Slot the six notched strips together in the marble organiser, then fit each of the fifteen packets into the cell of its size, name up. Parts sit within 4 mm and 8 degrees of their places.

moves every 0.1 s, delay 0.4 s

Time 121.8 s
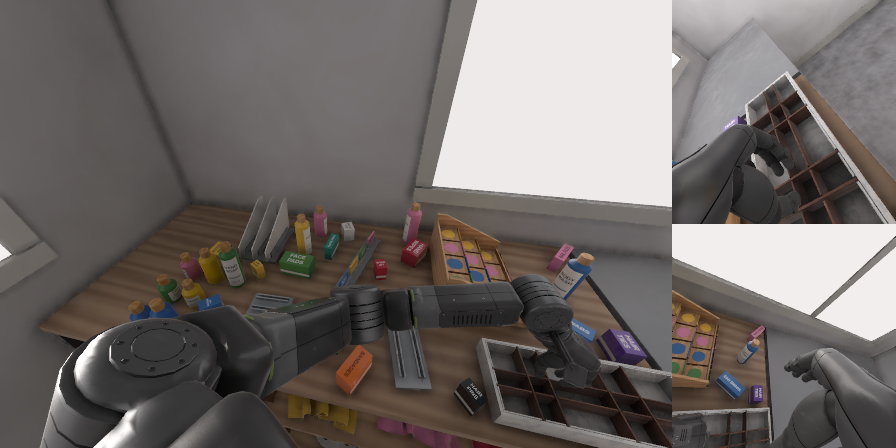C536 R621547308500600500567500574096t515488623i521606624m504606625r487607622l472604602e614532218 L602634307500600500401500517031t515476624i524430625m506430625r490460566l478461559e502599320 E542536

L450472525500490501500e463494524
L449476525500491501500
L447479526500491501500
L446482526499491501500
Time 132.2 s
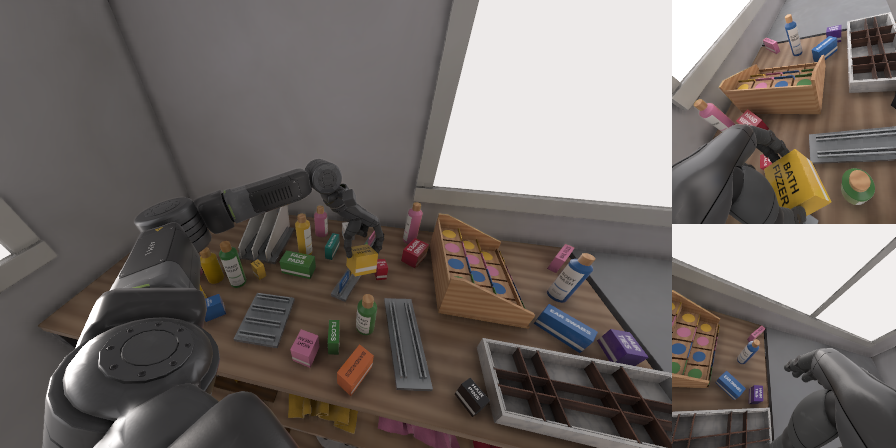C536 R622547308500600500567500574096t515488623i521606624m504606625r487607622l472604602e614532218 L514609369497596474407488464057t514489624i524417626m506416625r490457556l478458551e422569342 E542536

L553506468507510498500e546510506
L553507467507511498500e548512503
L552508467507511498500e549511500
L552509466506510498500e550510497
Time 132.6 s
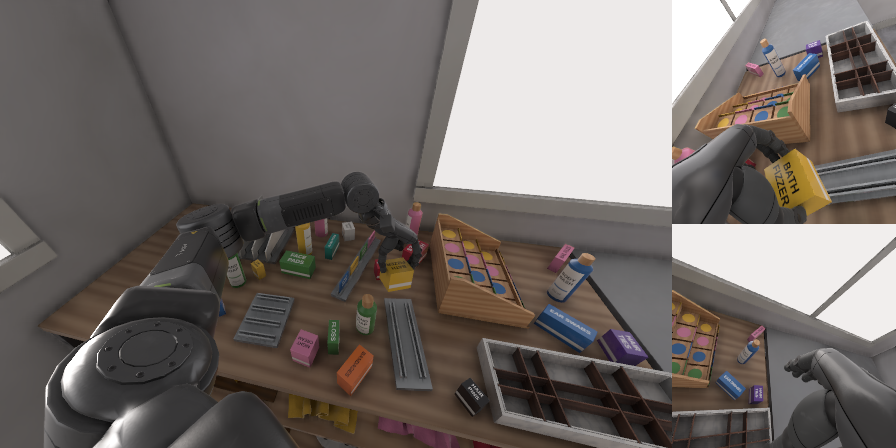C536 R622547308500600500567500574096t515488623i521606624m504606625r487607622l472604602e614532218 L534612358498599484403495476057t515489624i524417626m506416625r490457556l478458551e436575346 E542536

L551510466505510498500
L550511465504511499500
L550512465503511499500
L549513464503511499500
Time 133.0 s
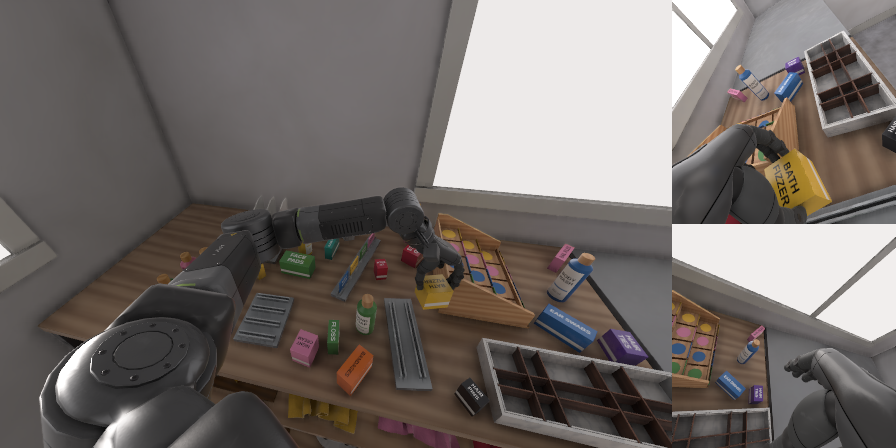C536 R621547308500600500567500574096t515488623i521606624m504606625r487607622l472604602e614531218 L557616345499600494400498492057t515489624i524417626m506416625r490457556l478458551e459580347 E542536

L546515465502511499500
L538517469501511499500
L527518476500509499500
L516516485500506499500
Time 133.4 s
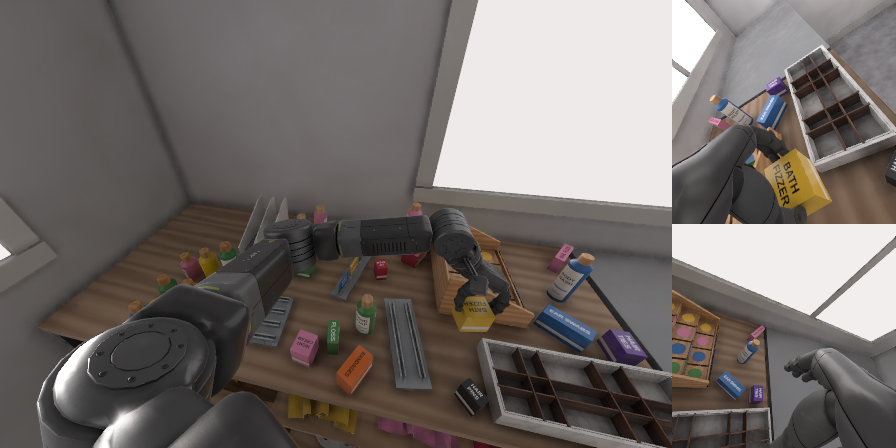C536 R621547308500600500567500574096t515488623i521606624m504606625r487607622l472604602e614532218 L574620334499600498400499504057t515489624i524417626m506416625r490457556l478458551e474582345 E542536

L507513492500504500500
L502507497
hold
L499499500500500499500
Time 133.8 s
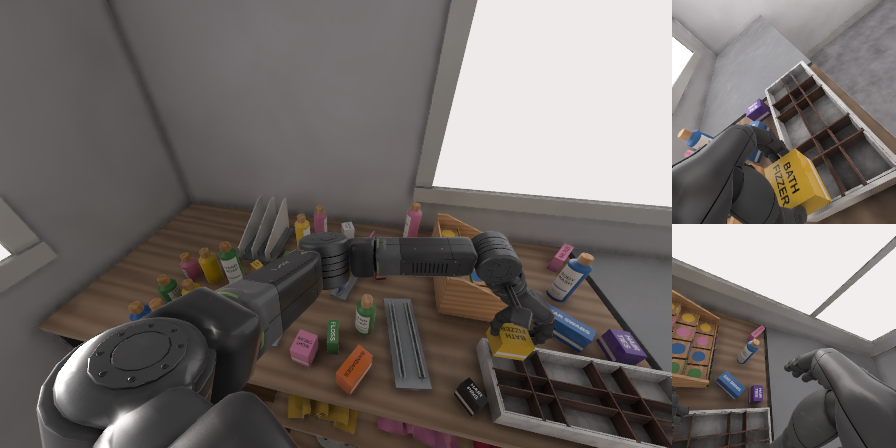C536 R621547308500600500567500574096t515488623i521606624m504606625r487607622l472604602e614532218 L590627322500600500402500518057t515489624i524417626m506416625r490457556l478458551e489585338 E542536

hold
hold
L497499500t500488499
L495499501499500499500
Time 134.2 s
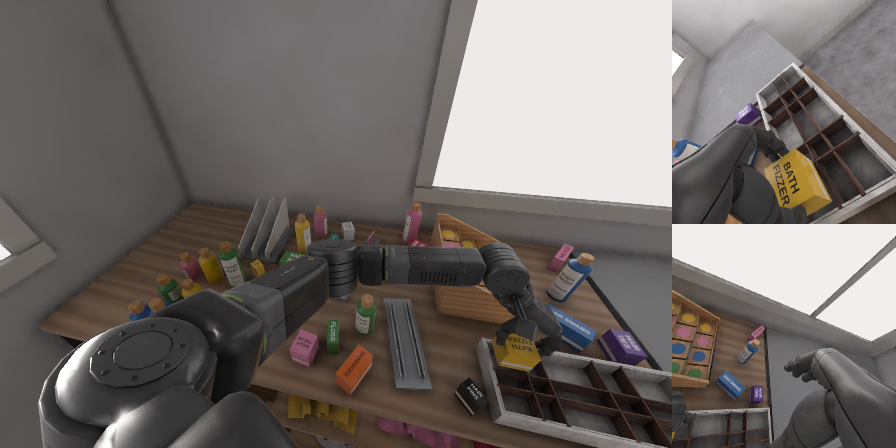C536 R621547308500600500567500574096t515488623i521606624m504606625r487607622l472604602e614532218 L592631320500600500402500521057t515489624i524417626m506416625r490457556l478458551e492587336 E542536

L494500502
L496502501
L498504500e499499501
L499505500
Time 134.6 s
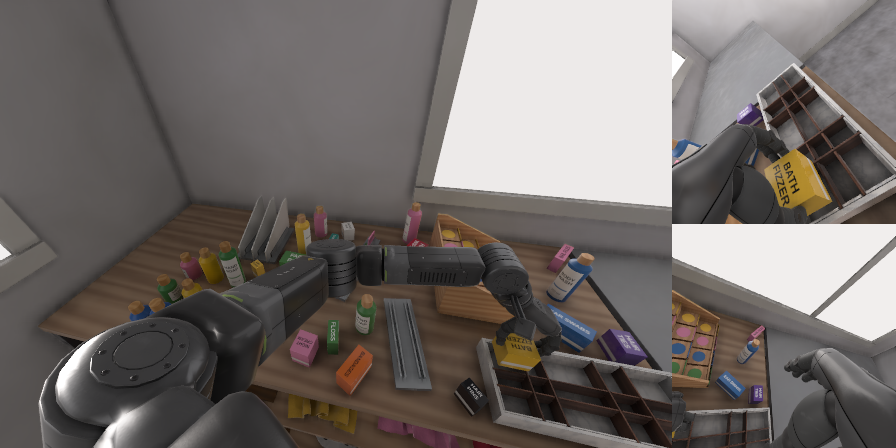C536 R621547308500600500567500574096t515488623i521606624m504606625r487607622l472604602e614532218 L592631320500600500402500521057t515489624i524417626m506416625r490457556l478458551e491587336 E542536

L499505500
L499505500
L499505499
L499505499
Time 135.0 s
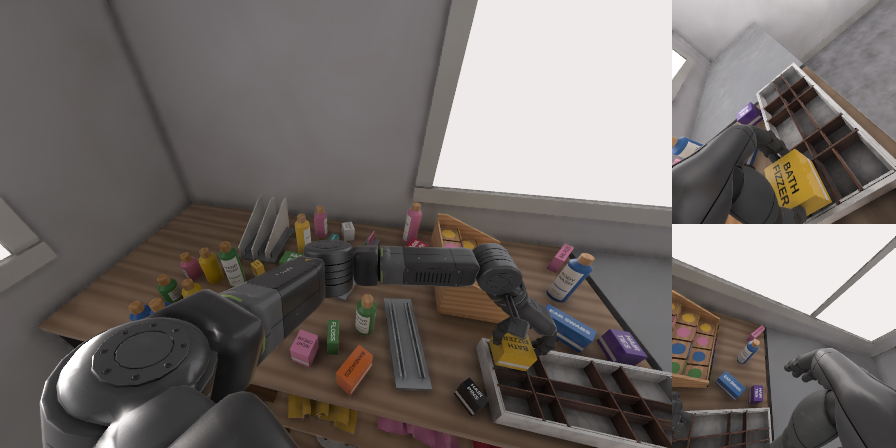C536 R621547308500600500567500574096t515488623i521606624m504606625r487607622l472604602e614532218 L591632321501600499402501522057t515489624i524417626m506416625r490457556l478458551e490587337 E542536

L499505499
L499505500
L499505500
L499505500
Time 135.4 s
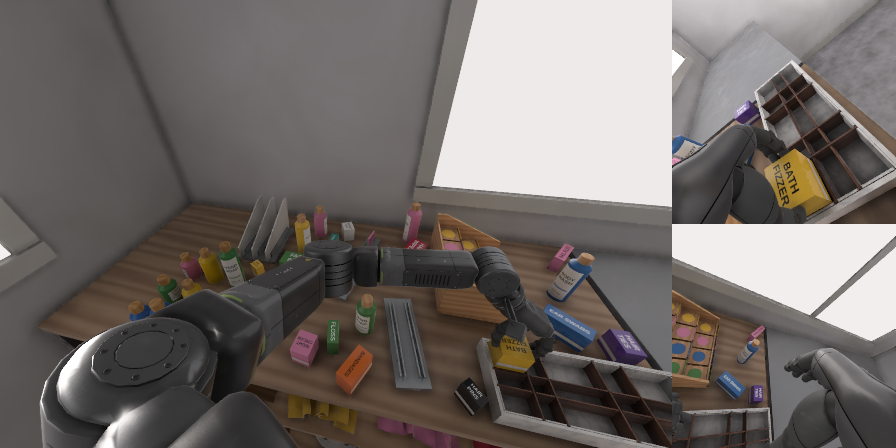C536 R621547308500600500567500574096t515488623i521606624m504606625r487607622l472604602e614532218 L591634321501600499402501521057t515489624i524417626m506416625r490457556l478458551e490588336 E542536

L499505499
L499505499
L498505499
L498505500
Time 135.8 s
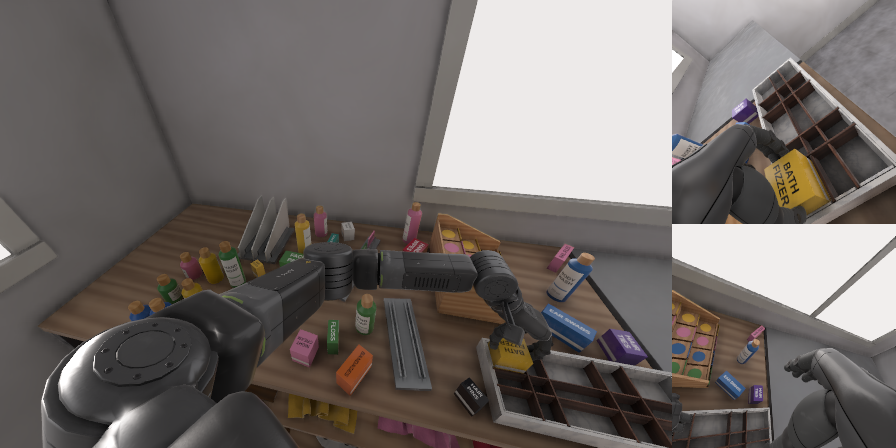C536 R621547308500600500567500574096t515488623i521606624m504606625r487607622l472604602e614532218 L591637321501600499402501521057t515489624i524417626m506416625r490457556l478458551e490589336 E542536

L499505500
L499505500
L499504499
hold
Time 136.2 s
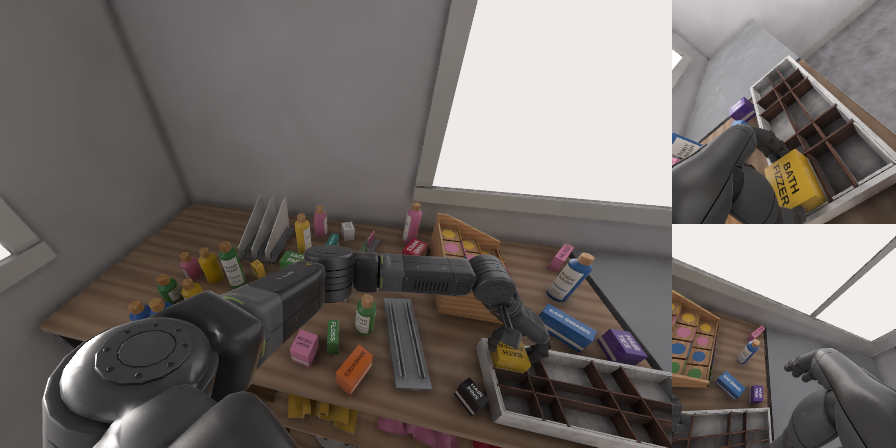C536 R621547308500600500567500574096t515488623i521606624m504606625r487607622l472604602e614532218 L591639321501600499402501521057t515489624i524417626m506416625r490457556l478458551e490590335 E542536

L499500500
hold
hold
L499499500t500494500i500503500m500502500
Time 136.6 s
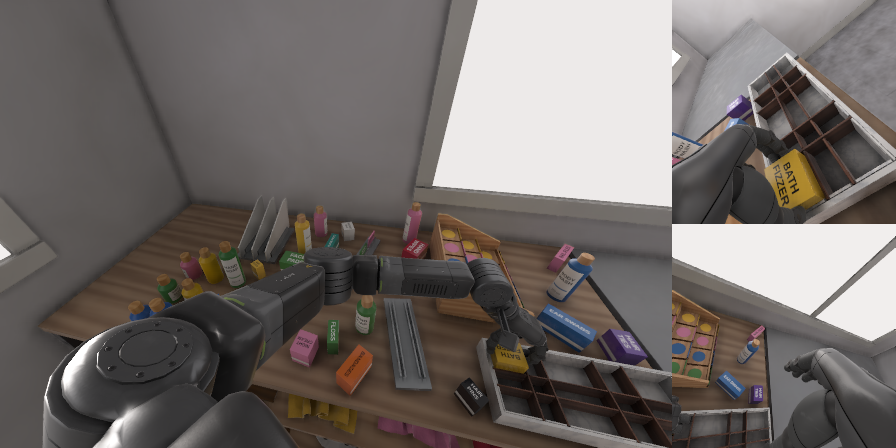C536 R621547308500600500567500574096t515488623i521606624m504606625r487607622l472604602e614532218 L591641321501600499402501521057t515488624i524417626m506416625r490457556l478458551e489591335 E542536

Lt499500500i500500501m500500501
Lt500501500i500499500m500499500
Lt500501500i500499500m500499500
Lt500502500i500498499m500498499
L499497500t500502500i500497500m500497500
L499488500t500507500i500494500m500494500r500501504l501502502
L497477499t501506500i500496500m500496500l500501503
L486472499500498500500t501504500r500503504l501502505
L471475499500497500500r500501505l500501504
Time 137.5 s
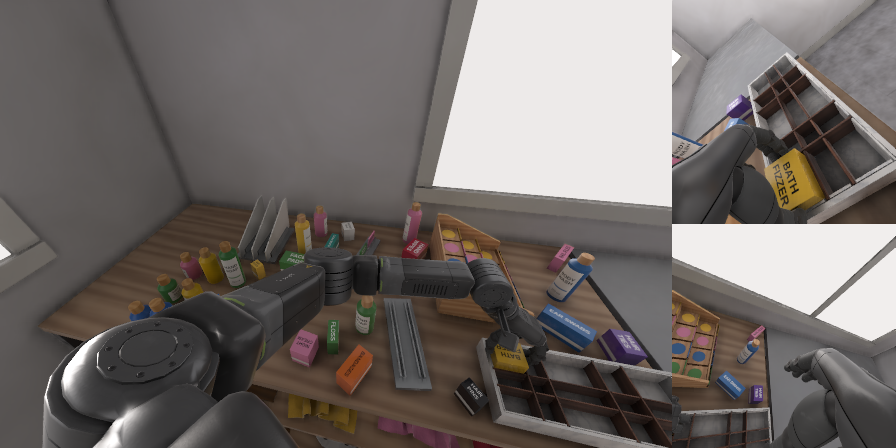C536 R621547308500600500567500574096t515488623i521606624m504606625r487607622l472604602e614532218 L591641321501600499402501521062t514491624i524414625m507414625r490457556l478458551e490591334 E542536

L455483504500496500500r500501505
L445490508500496500500r500499503l500500502
L440496514500495500500r500500502e443496516
L441499520500495501500r500500502l500500502
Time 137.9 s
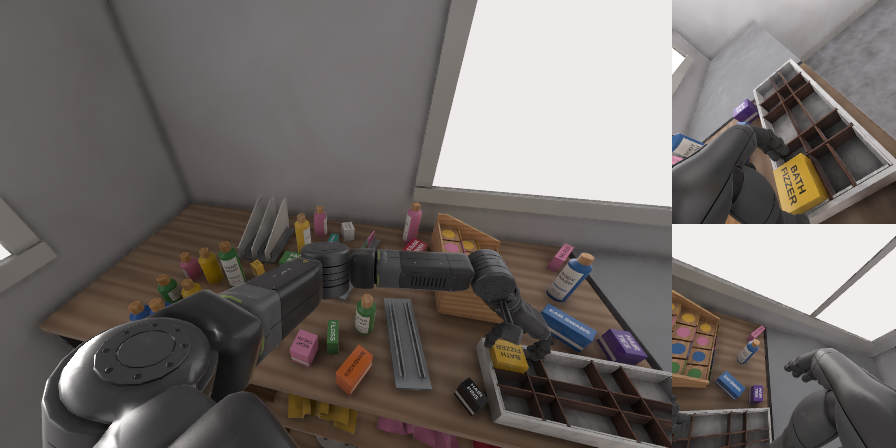C536 R621547308500600500567500574096t515488623i521606624m504606625r487607622l472604602e614532218 L588634321501600499402501520073t515497624i524410626m507409625r490460561l478460555e488589336 E542536

L445502525500496501500
L447503530500496501500l501500501
L451504535500496500500
L454504540500495500500l501501501
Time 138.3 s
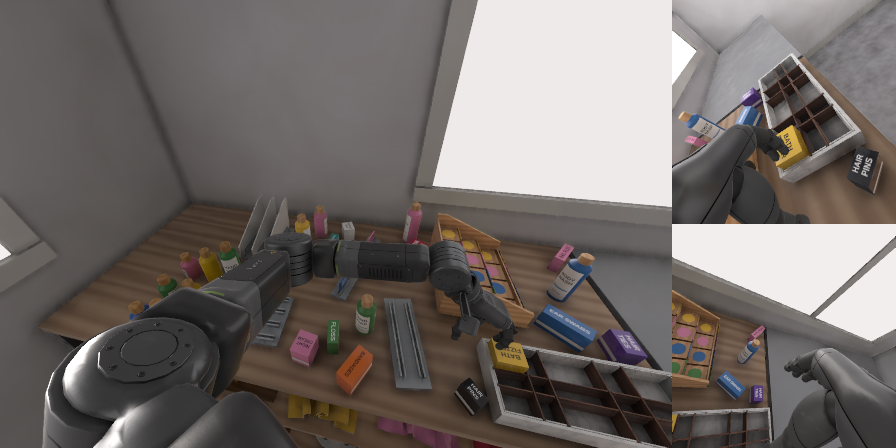C536 R621547308500600500567500574096t515488623i521606624m504606625r487607622l472604602e614532218 L568630324502600500401502514073t515497624i524410626m507409625r490460565l478460558e470588343 E542536

L458505544500495501500
L463505547500495501500
L468505551500496501500
L473506553500496500500
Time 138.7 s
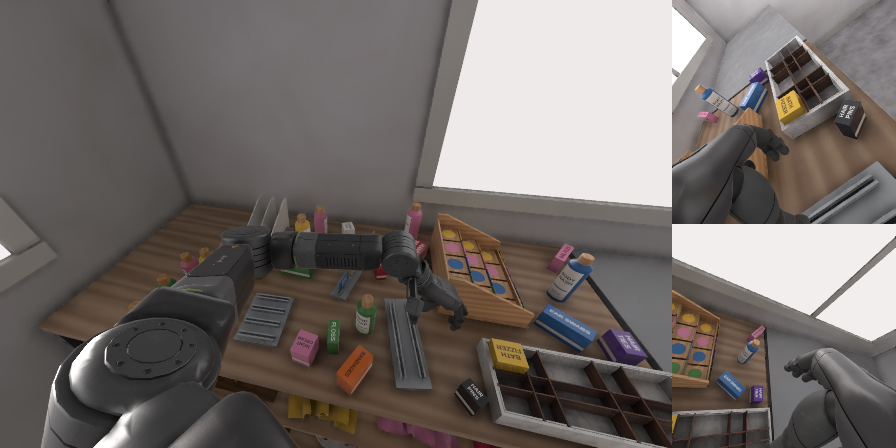C536 R621547308500600500567500574096t515488623i521606624m504606625r487607622l472604602e614532218 L549632336501600500400501509073t515497624i524410626m507409625r490460566l479460559e449585345 E542536

L478505555500495500500
L483505556500495500500e501496502
L489504558500495500500
L495503557501496500500
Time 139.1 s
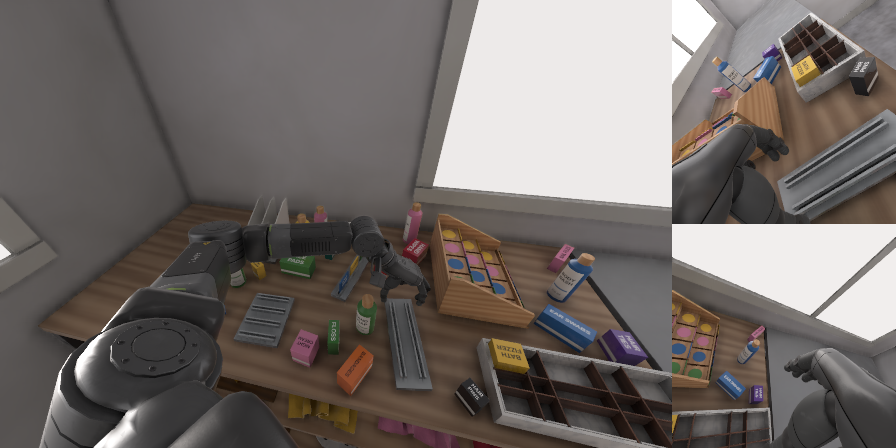C536 R622547308500600500567500574096t515488623i521606624m504606625r487607622l472604602e614532218 L535634355500600500400500502073t515497624i524410626m507409625r490460566l479461560e435582344 E542536

L501502549501496501500
L504500539501497501500
L505500528500497500500
L505499518
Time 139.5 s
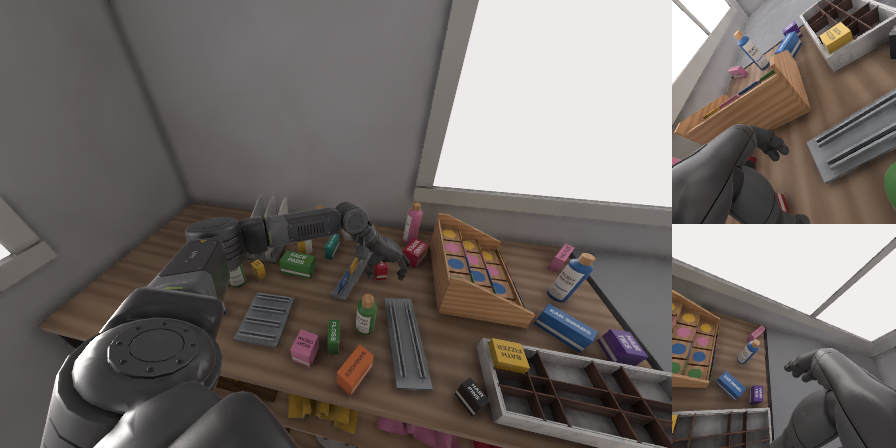C536 R622547308500600500567500574096t515488623i521606624m504606625r487607622l472604602e614532218 L529636377501600499400501496073t515497624i524410626m507409625r490460566l479461560e435580344 E542536

L503499508501499500500
hold
hold
hold
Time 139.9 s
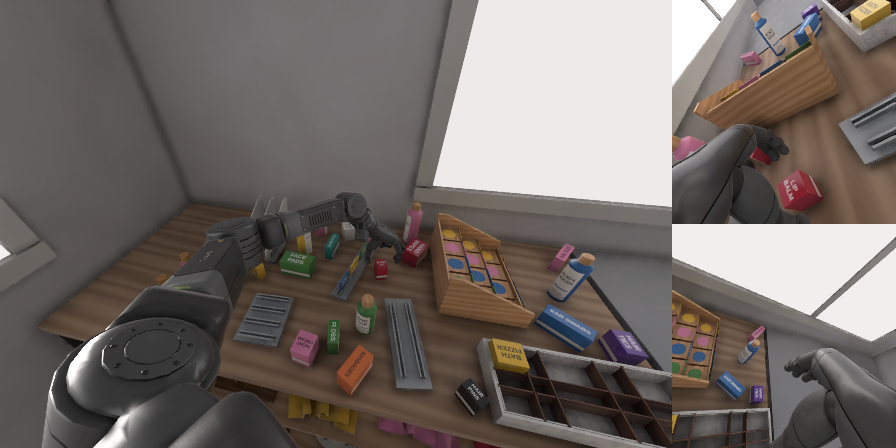C536 R621547308500600500567500574096t515488623i521606624m504606625r487607622l472604602e614532218 L530637392500600499400500492073t515497624i524410626m507409625r490460566l479461560e444581346 E542536

L500499499
L500500499t500497500i499502500m500503500
L500506500500499500500t500491500i499508500m500509500
L499512500t500496500i500501500m500504500
L499516500t500494500i500502500m500502500r500500499l500500499
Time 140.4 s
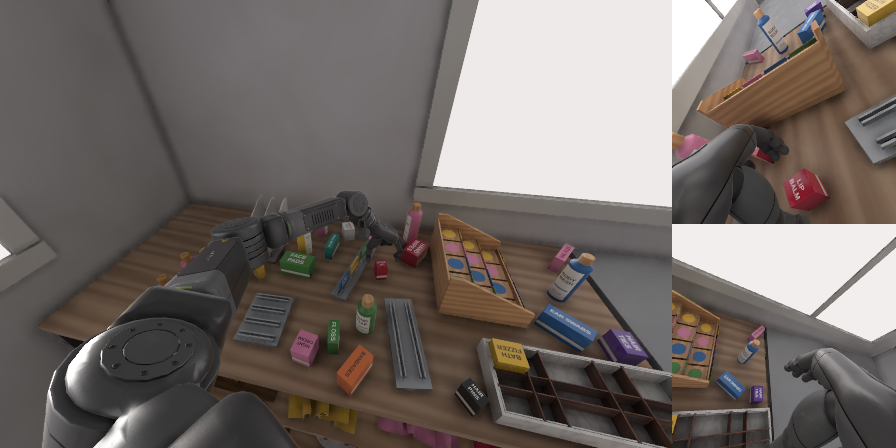C536 R621547308500600500567499574096t515488623i521606624m504606625r487607622l472604602e614532218 L531637393500600500400500491073t515497624i524410626m507409625r490460566l479461560e446581346 E542536

L499515499t500499500i500502500m500502500
L500511499t500496500i500504500m500505500
L500506499t500496500i500504500m500505500
L500502499t500496500i500504500m500504500l500500501
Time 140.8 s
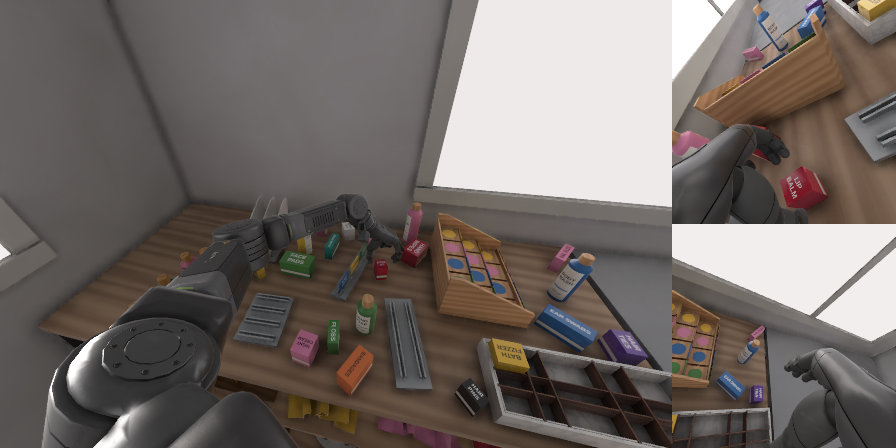C536 R621547308500600500567500574096t515488623i521606624m504606625r487607622l472604602e614532218 L530640394500600500400500490062t515492624i524414626m507415625r490460566l479461560e447582346 E542536

Li500501500m500501500
Lt500493500i500504500m500504500r500500499l500499499
Lt499500500i500501500m500501500r500500501l500499500
Lt500496500i500503500m500502500r500500499l500500499
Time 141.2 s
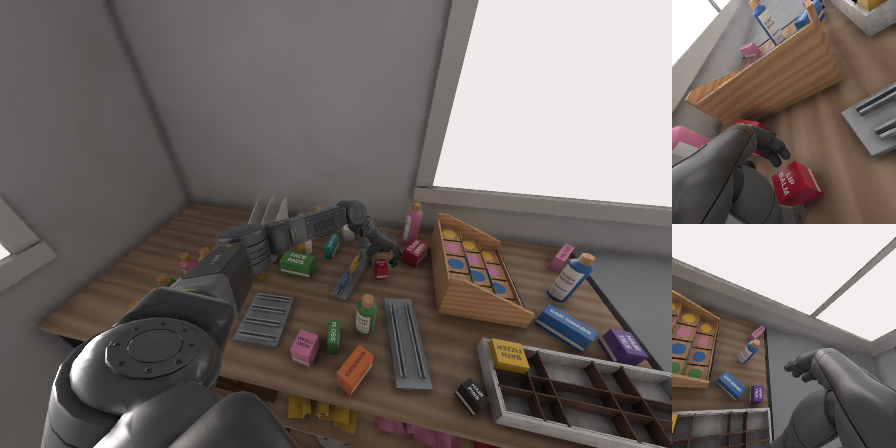C536 R621547308500600500567500574096t515488623i521606624m504606625r487607622l472604602e614532218 L530645394500600500400500490053t515487624i524418626m507420625r490460566l479461559e448585345 E542536

Lt500502500i500501500m500498500r500500501l500500501
hold
L499499498i500499500
hold
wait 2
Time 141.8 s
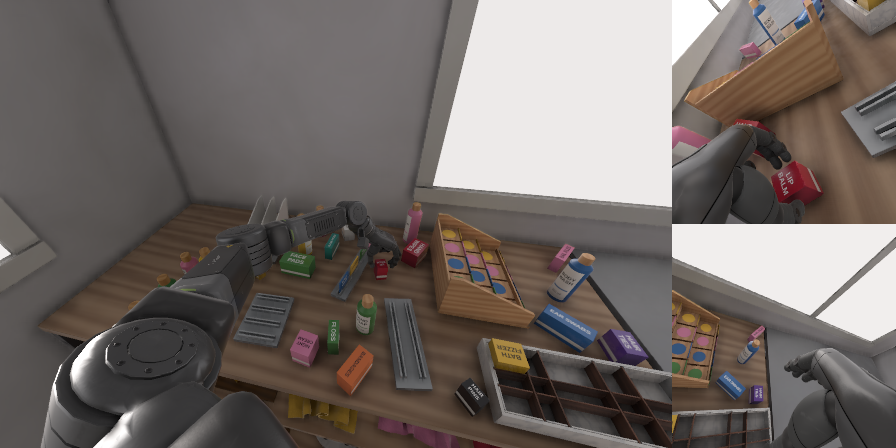C536 R621547308500600500567500574096t515488623i521606624m504606625r487607622l472604602e614532218 L530645394500600500400500490047t515483624i524422626m507422625r490460566l478461559e448585345 E542536

Lt500497500i500503500m500503500
Lt500491500i500509500m500508500
Lt500488500i500512500m500512500
Lt500492500m500508500
Lt500496499i500502499m500502499r500500499l501500499
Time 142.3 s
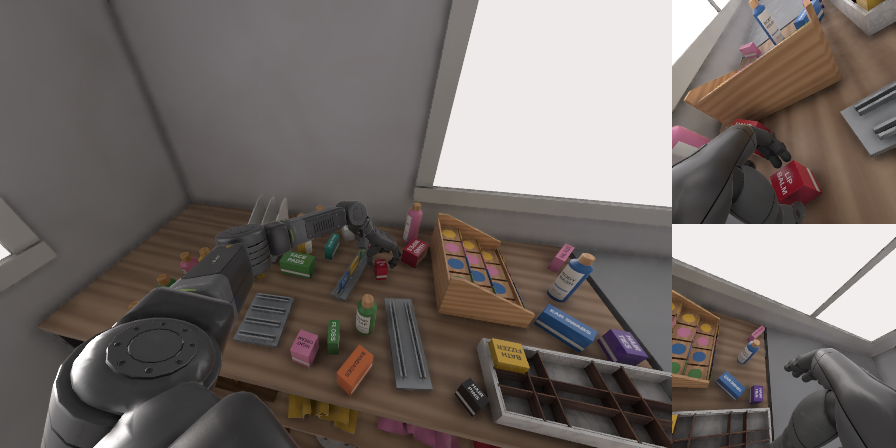C536 R621547308500600500567500574096t515488623i521606624m504606625r487607622l472604602e614532218 L530645394500600500400500490049t515485624i524421626m507421625r490460566l478460560e447585345 E542536

Lt501492498i499503499m500502499r500500497l501500497
L500497499t501489497i499504498m500503498
L500492499r500500497l500500497
L500485497t500490498i500507499m499506499r500500497
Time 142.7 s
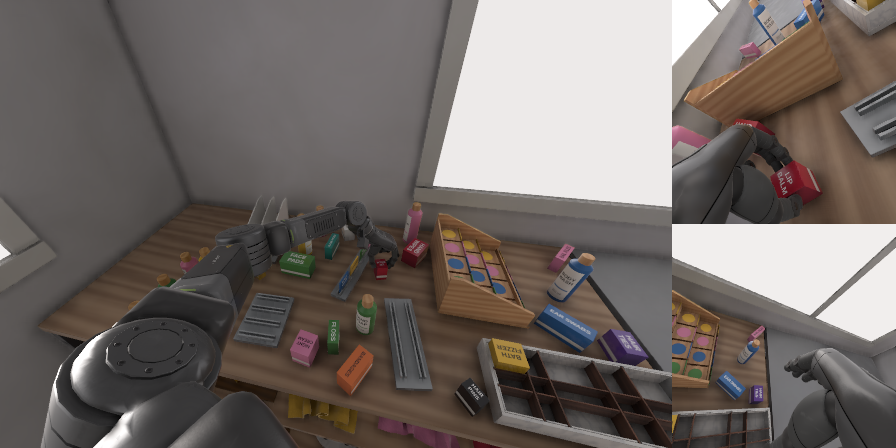C536 R621547308500600500567500574096t515488623i521606624m504606625r487607622l472604602e614532218 L530645394500600500400500490031t515477625i524431626m507431626r490460566l478460560e447585345 E542536

L502480486500501500500r500500497l500500498
L504479473500502500500r500500497l501499498e486489502
L510480458500503500500t501489498r500500497l501499498
L515482451500504500500
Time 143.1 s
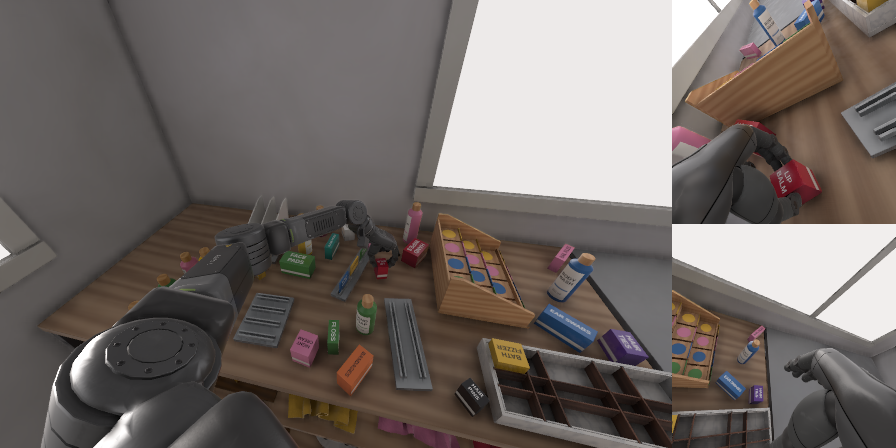C536 R621547308500600500567500574096t515488623i521606624m504606625r487607622l472604602e614532218 L530644394500600500400500490030t515475624i523430625m507430625r490460563l479460556e447585345 E542536

L520485445500504500500m500504498r500499498l500500498
L522486446500504500500
L524487447500504500500
L526487448500504500500r499499499l500499499
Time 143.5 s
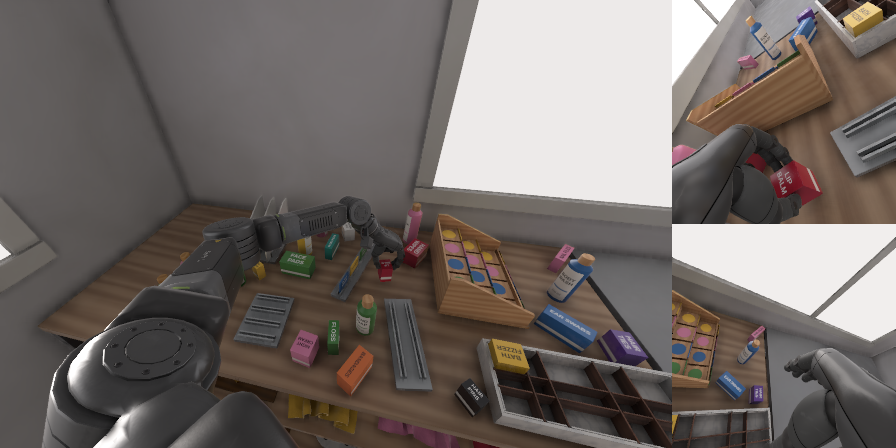C536 R621547308500600500567500574096t515488623i521606624m504606625r487607622l472604602e614532218 L533637383500600500400500493029t515475624i524431626m506431625r490460559l479459554e442581345 E542536

L528487448500504500500
L530487449499504500500e524501503
L531488449499504500500r500499499
L532489450500504500500
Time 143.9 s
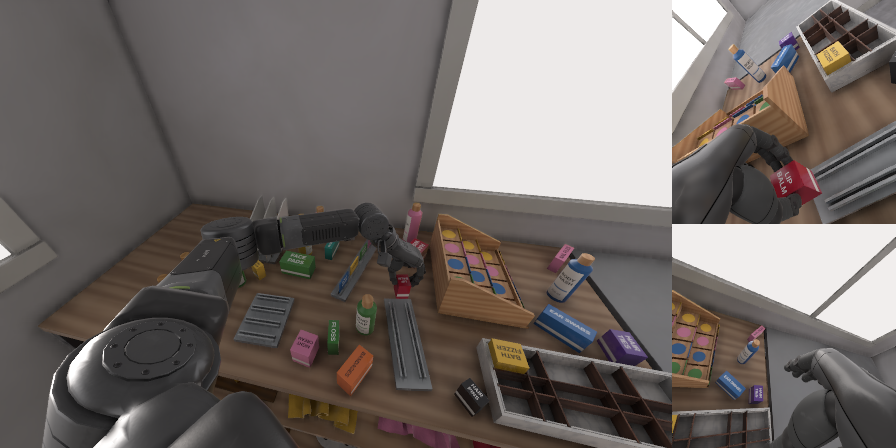C536 R622547308500600500567500574096t515488623i521606624m504606625r487607622l472604602e614532218 L541632363500600500400500499029t515475624i524431626m506431625r490459558l479460552e441581346 E542536

L533490451500504500500
L534490452500504500500
L536491453500504500500
L537491454500504500500
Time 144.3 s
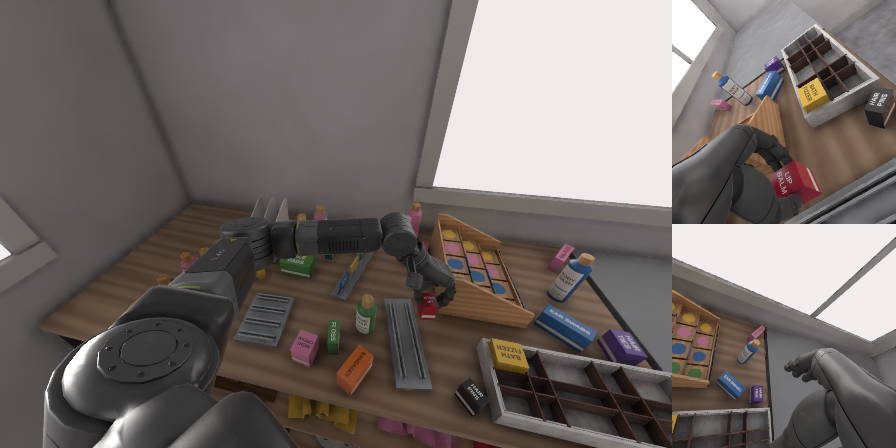C536 R622547308500600500567500574096t515488623i521606624m504606625r487607622l472604602e614532218 L553628344500600500400500504029t515475624i524431626m506431625r490458557l478459551e449581347 E542536

L538492455500504500500
L539494456500504499500e548500488
L540496458500504499500
L542498459500504499500
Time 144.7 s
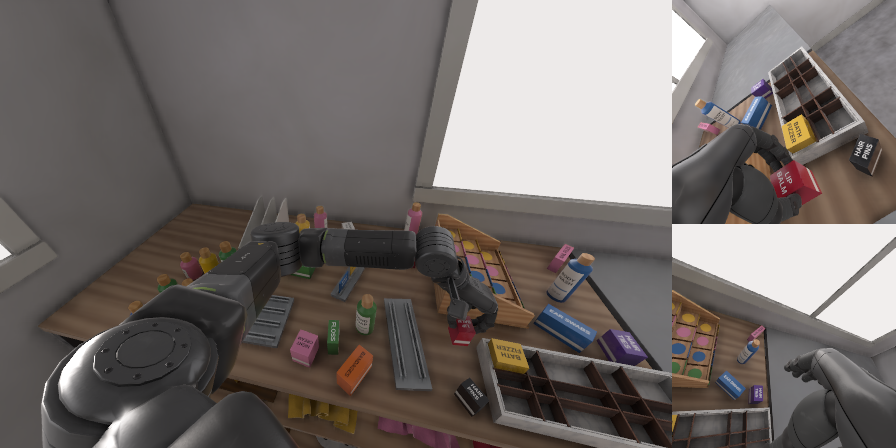C536 R621547308500600500567500574096t515488623i521606624m504606625r487607622l472604602e614532218 L566625326500600500400500509029t515475624i524431626m506431625r490458556l478458551e464584346 E542536

L543501461500504500500
L543506464500504500500
L536511473500504499500
L527515482500503499500
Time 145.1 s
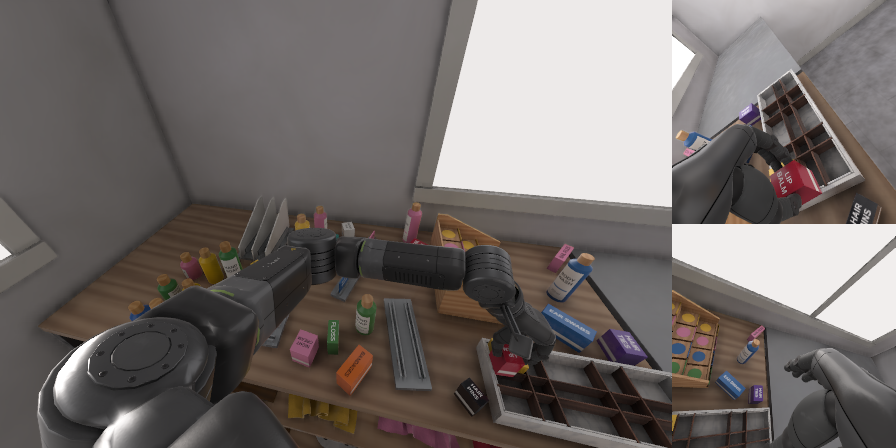C536 R621547308500600500567500574096t515488623i521606624m504606625r487607622l472604602e614532218 L581623310500600500401500514029t515475624i524431626m506431625r490458556l478458551e482584341 E542536

L515516491500502499500
L507514496
L501508499500501499500
hold
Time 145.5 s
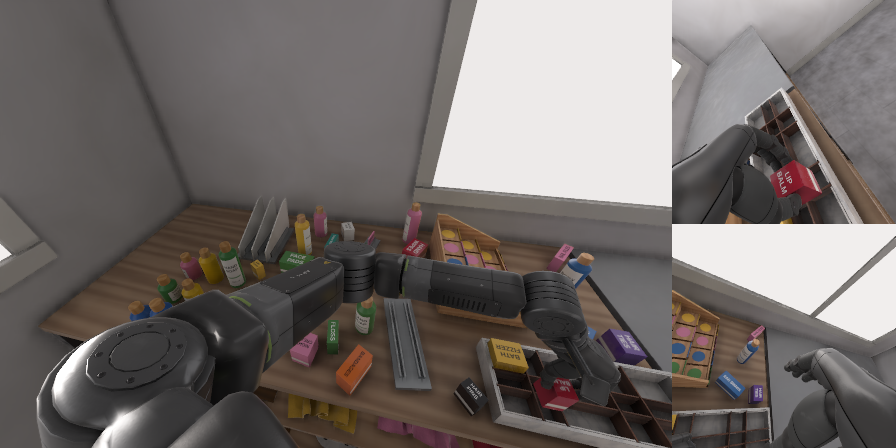C536 R621547308500600500567500574096t515488623i521606624m504606625r487607622l472604602e614532219 L597626297500600500402500520029t515475624i524431626m506431625r490458556l478458551e499585332 E542536

hold
hold
hold
L498499501
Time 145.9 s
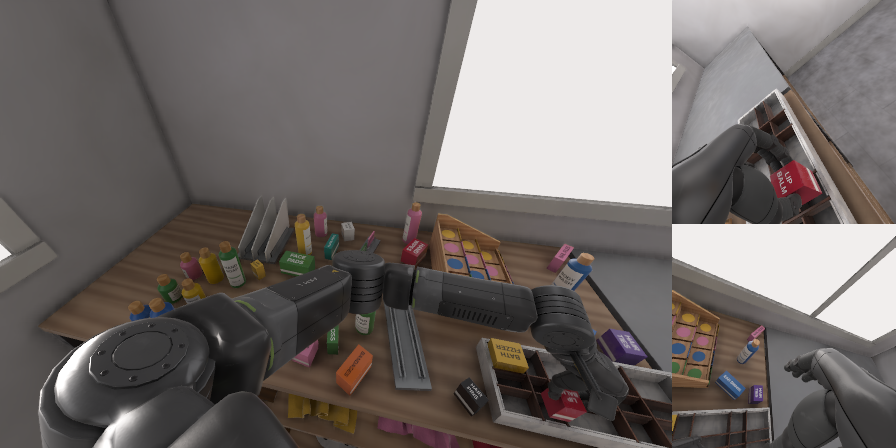C536 R621547308500600500567500574096t515488623i521606624m504606625r487607622l472604602e614532218 L600631296500600500402500521029t515475624i524431626m506431625r490458556l478458551e503588328 E542536

L497499501
hold
hold
Lt502489497i499506498r500499499
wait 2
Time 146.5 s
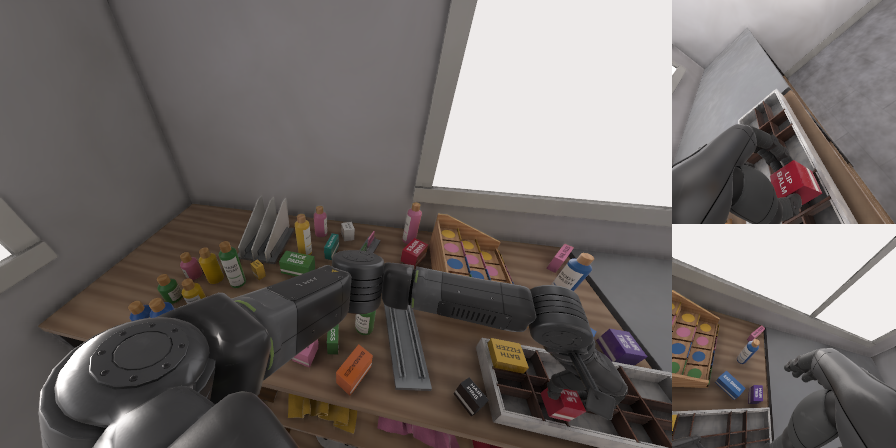C536 R621547308500600500567500574096t515488623i521606624m504606625r487607622l472604602e614532218 L600631296500600500402500522029t515475624i524431626m506431625r490458556l478458551e503588328 E542536

L498501501500499500500
L498503501
L498505501
L499505500
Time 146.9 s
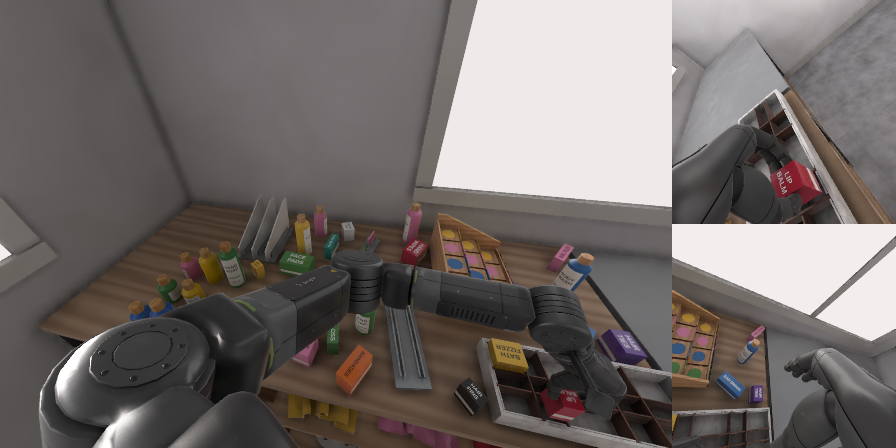C536 R621547308500600500567500574096t515488623i521606624m504606625r487607622l472604602e614532218 L600631296500600500402500522029t515475624i524431625m506431625r490457556l478458551e503588328 E542536

L499505500
L498505500
L498505500
L498506500
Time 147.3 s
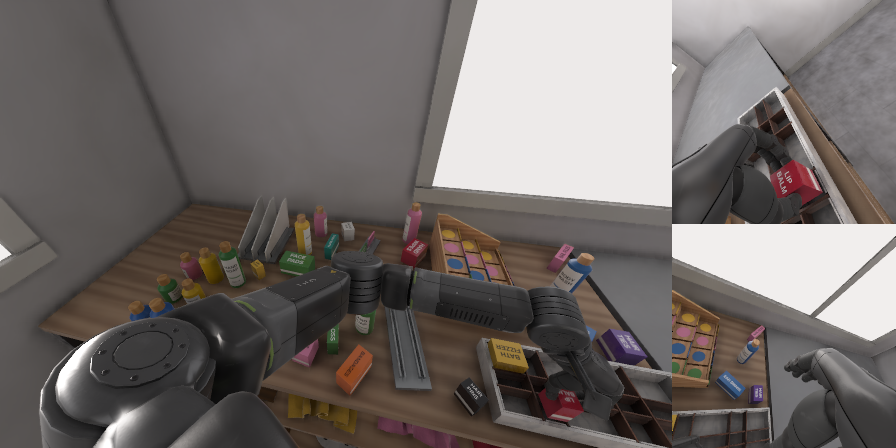C536 R621547308500600500567500574096t515488623i521606624m504606625r487607622l472604602e614532218 L600632296500600500402500521029t515475624i524431625m506431625r490457556l478458551e502588328 E542536

L499505500
L499505500
L499504500
L499505500
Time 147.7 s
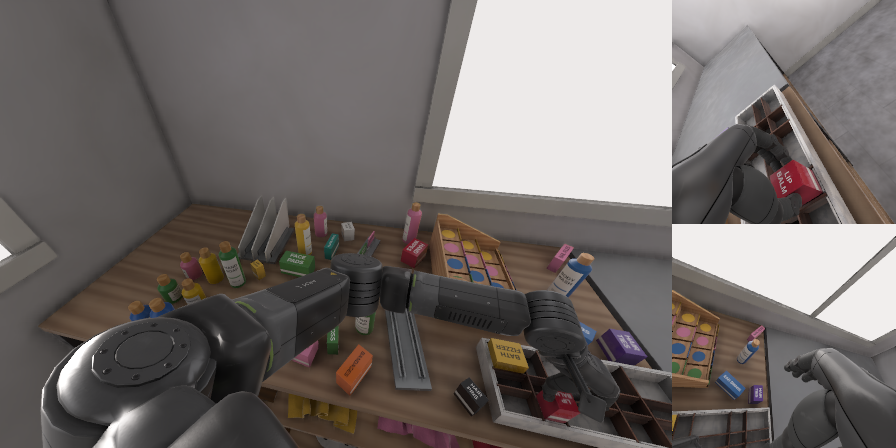C536 R621547308500600500567500574096t515488623i521606624m504606625r487607622l472604602e614532218 L600635296500600500402500521029t516475624i524431625m506431625r490457556l478458551e502590327 E542536

L499505500
L498505499
L498505499
L498505499e500500500
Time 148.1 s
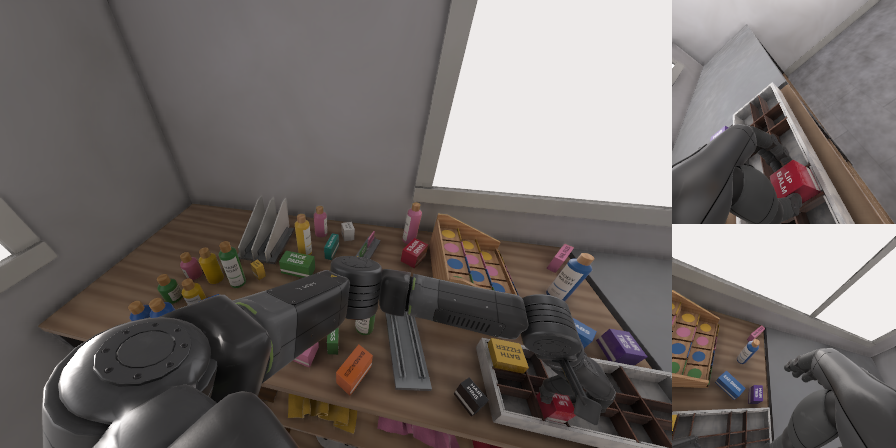C536 R621547308500600500567500574096t515488623i521606624m504606625r487607622l472604602e614532218 L600637296500600500402500521029t516475624i524431625m506431625r490457556l478458551e502591327 E542536

L499505500
L499504500
L499503500
hold
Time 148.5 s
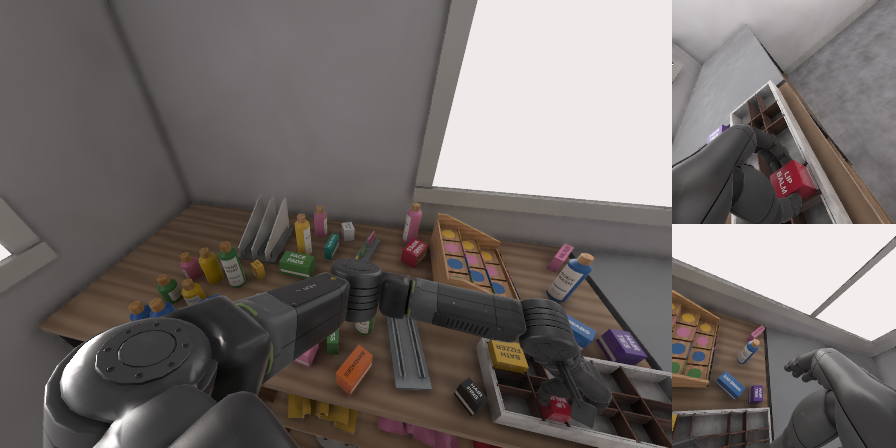C536 R621547308500600500567500574096t515488623i521606624m504606625r487607622l472604602e614532218 L600639296500600500402500521029t516475624i524431625m506431625r490457556l478458551e502592326 E542536

hold
hold
Lt500495499i499503499m500502499
L499497500t501500500i500501500m500501500
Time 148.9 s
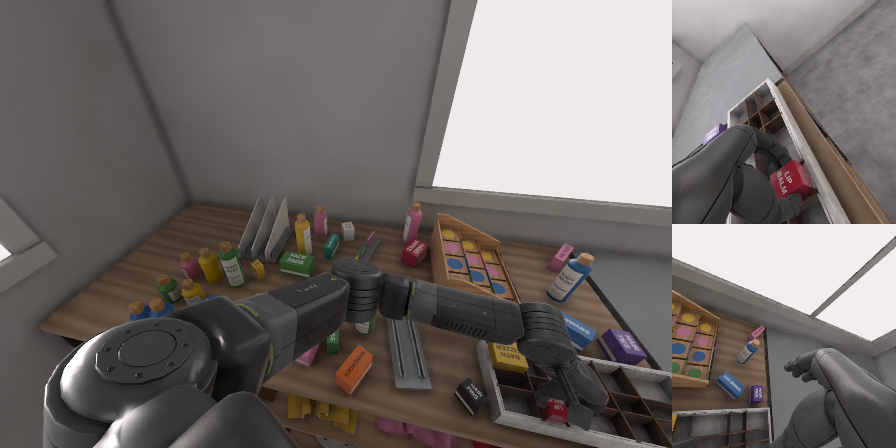C536 R621547308500600500567500574096t515488623i521606624m504606625r487607622l472604602e614532218 L600642296500600500402500521029t516475624i524431625m506431625r490457556l478458551e502592326 E542536

Lt500501500i500499500m500499500
Lt500501500i500498500m500498500
L498499500t500501500i500498500m500497500
L498497500t500502500i500497500m500497500
L498488500t500508500i500492500m500492500r500501504l500501502
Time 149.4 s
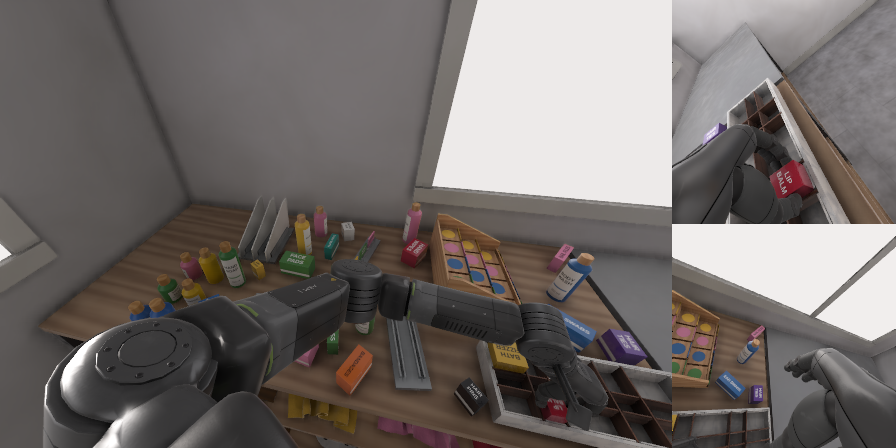C536 R621547308500600500567500574096t515488623i521606624m504606625r487607622l472604602e614532218 L600642296500600500402500521031t515476624i523431625m506431625r490457556l478458551e502592326 E542536

L498476501t500514500i500487500m500487500l500502505
L497462502499498499500t500515500i500486500m500486500r500502507l500501504
L494454504497497498500i500490500
L486449509494495494500m500495500r500499503l500500502
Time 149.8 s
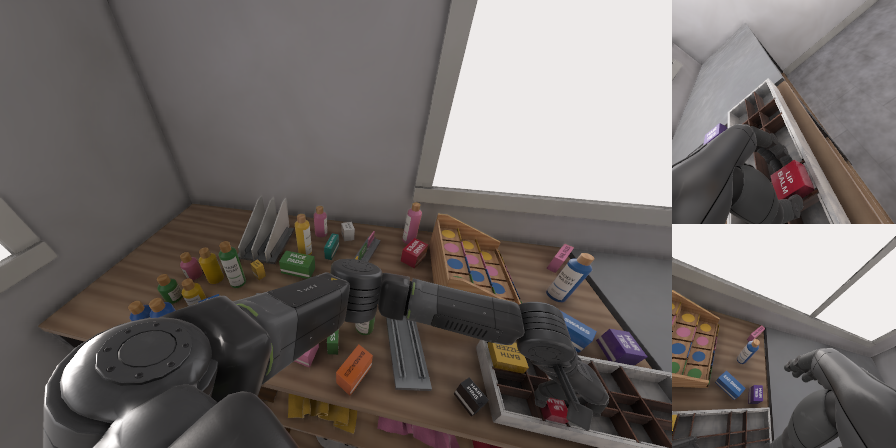C536 R621547308500600500567500574096t515488623i521606624m504606625r487607622l472604602e614532218 L600641296500600500402500521035t516478624i524428625m506427625r490457556l478458551e502592326 E542536

L476449515492495489500t500502500r500500502e467492526
L466454521490494485500r500500502l500500502
L460462523489494484500
L457473524488495483500r500501501l501500501
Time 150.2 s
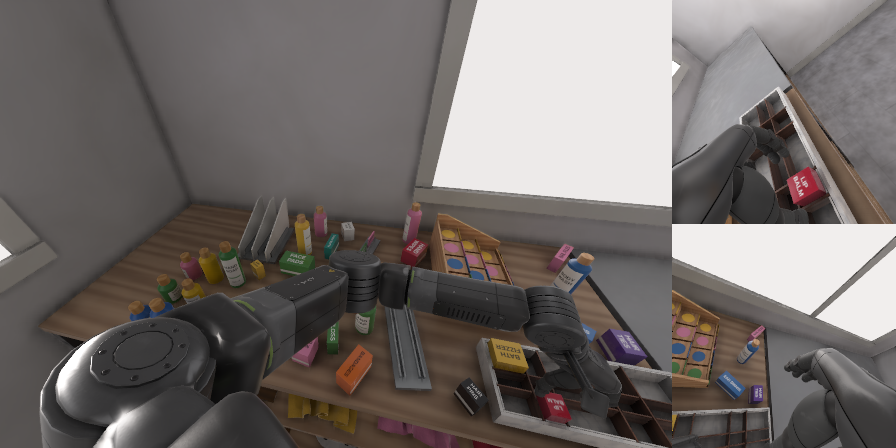C536 R621547308500600500567500574096t515488623i521606624m504606625r487607622l472604602e614532219 L599629297501600498402502519066t515493624i524412625m506412625r490459563l478460556e501588329 E542536

L455479524487495483500r500501501l501500501
L453486524487496483500
L451489523487496483500l500501501
L448493524487496483500
